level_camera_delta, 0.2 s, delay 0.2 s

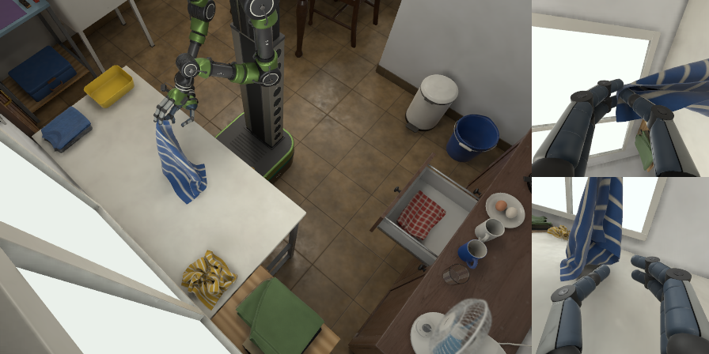R -463 1443 967, -33 0 -95, -90 -30 31, 29, tips 0 -23 146, 12 23 147, -12 23 147. L -449 1167 790, -59 24 -77, 15 97 19, 0, tips 0 6 146, 12 -4 148, -12 -1 146. Base. Camera 1827, -3 91 42, 100 3 0

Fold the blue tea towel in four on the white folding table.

R502500497500500500501t500500500i500500500m500500500 L503500497500500500500t500472483i500524486m500520489 B441491500
